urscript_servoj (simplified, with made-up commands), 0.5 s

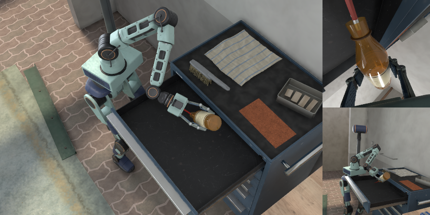R joints -40 56 -67 126 153 76 -98, 665 -39 1091, 95 19 -27, -6 90 43, 69. Torso joints 402. Camera 1181 -871 2607, -40 42 -82, 79 61 -7
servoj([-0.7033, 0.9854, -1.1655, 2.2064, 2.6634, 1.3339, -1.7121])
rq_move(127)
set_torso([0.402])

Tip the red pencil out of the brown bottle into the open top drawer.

servoj([-0.7168, 0.9263, -1.2203, 2.1562, 2.5807, 1.2660, -1.6592])
rq_move(138)
